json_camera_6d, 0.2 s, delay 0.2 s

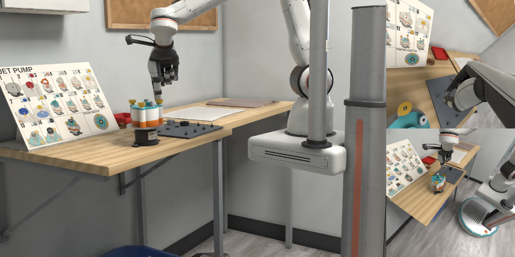R -126 -116 1660, 1 97 23, -12 -23 97, 2, tips 21 49 177, 22 82 178, 9 62 97, -14 59 86, -31 57 78. Base. Camera 1174, -2 -98 -18
{"arm": {"position": [-0.126, -0.116, 1.660], "rotation": [-0.993, 0.037, -0.111, -0.116, -0.230, 0.966], "gripper": 0.002, "thumb": [0.021, 0.049, 0.177], "index": [0.022, 0.082, 0.178], "middle": [0.009, 0.062, 0.097], "ring": [-0.014, 0.059, 0.086], "little": [-0.031, 0.057, 0.078]}, "base": [0.000, 0.000, 0.000]}

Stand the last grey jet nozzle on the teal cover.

{"arm": {"position": [-0.163, -0.151, 1.572], "rotation": [-0.999, 0.032, -0.043, -0.049, -0.218, 0.975], "gripper": 0.000, "thumb": [0.021, 0.052, 0.176], "index": [0.023, 0.078, 0.177], "middle": [0.009, 0.062, 0.096], "ring": [-0.014, 0.058, 0.087], "little": [-0.030, 0.057, 0.078]}, "base": [0.000, 0.000, 0.000]}
